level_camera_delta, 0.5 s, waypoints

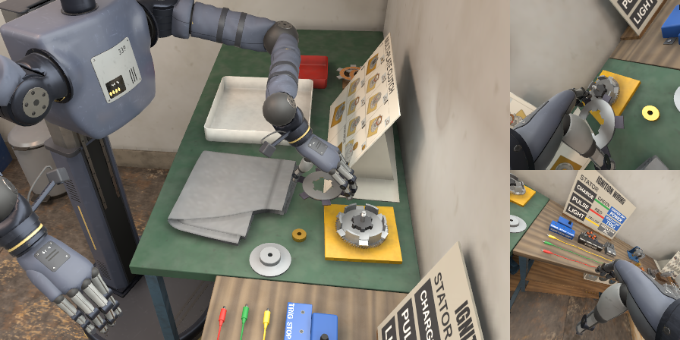R -299 653 443, 0 100 0, 87 0 -49, 96, tips 15 -12 123, 21 106 124, 4 106 125, -13 107 122, -28 104 102. L 131 762 812, 7 99 8, -88 2 48, 96, tips 15 20 119, 21 -117 117, 4 -116 120, -12 -112 119, -28 -107 101. Camera 1705, -2 65 76, 100 4 0

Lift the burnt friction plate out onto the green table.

R500500500500500500500 L456501609500474501500t499496501i500502501m500504502r500500500l500498499
